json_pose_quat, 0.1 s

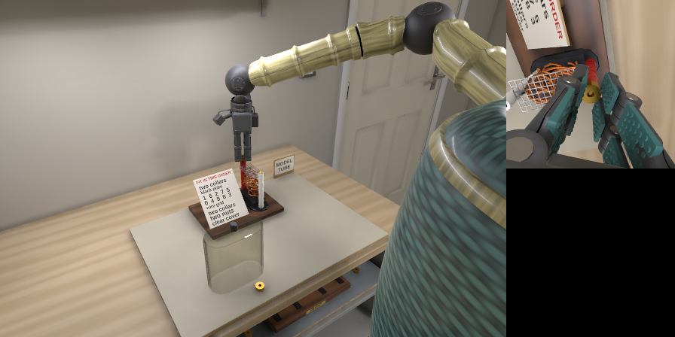R 795 112 177, 0 1 -100, 96 -28 0, 17. Base. Camera -105 398 648, 82 -29 -49, -34 -94 -2
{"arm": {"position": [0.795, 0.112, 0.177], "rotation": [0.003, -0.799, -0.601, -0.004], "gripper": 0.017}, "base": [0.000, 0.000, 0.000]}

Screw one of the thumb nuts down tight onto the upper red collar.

{"arm": {"position": [0.794, 0.112, 0.178], "rotation": [0.005, -0.915, -0.402, -0.001], "gripper": 0.000}}
